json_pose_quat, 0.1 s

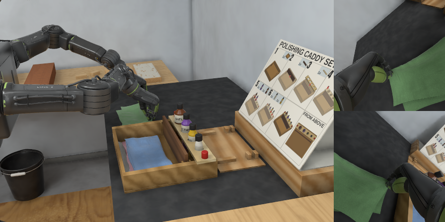R 553 117 42, -1 5 -100, 100 1 -1, 0, tips 16 47 123, 16 61 125, 6 45 63, -10 43 56, -22 42 51. L 544 329 42, 0 -6 -100, -100 -3 0, 0, tips 16 -47 122, 16 -62 124, 7 -45 63, -10 -43 56, -22 -42 51. Base. Camera 371 -1125 591, 19 90 -39, 97 -22 -5
{"right": {"position": [0.553, 0.117, 0.042], "rotation": [0.022, -0.702, -0.712, -0.016], "gripper": 0.000, "thumb": [0.016, 0.047, 0.123], "index": [0.016, 0.061, 0.125], "middle": [0.006, 0.045, 0.063], "ring": [-0.010, 0.043, 0.056], "little": [-0.022, 0.042, 0.051]}, "left": {"position": [0.544, 0.329, 0.042], "rotation": [0.020, 0.719, -0.695, 0.021], "gripper": 0.000, "thumb": [0.016, -0.047, 0.122], "index": [0.016, -0.062, 0.124], "middle": [0.007, -0.045, 0.063], "ring": [-0.010, -0.043, 0.056], "little": [-0.022, -0.042, 0.051]}, "base": [0.000, 0.000, 0.000]}

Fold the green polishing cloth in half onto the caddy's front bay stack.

{"right": {"position": [0.563, 0.117, 0.033], "rotation": [0.021, -0.702, -0.712, -0.017], "thumb": [0.018, 0.063, 0.116], "index": [0.019, 0.041, 0.117], "ring": [-0.011, 0.042, 0.056], "little": [-0.021, 0.041, 0.051]}, "left": {"position": [0.554, 0.329, 0.033], "rotation": [0.019, 0.719, -0.694, 0.022], "thumb": [0.016, -0.052, 0.120], "index": [0.017, -0.055, 0.122], "little": [-0.021, -0.042, 0.051]}}
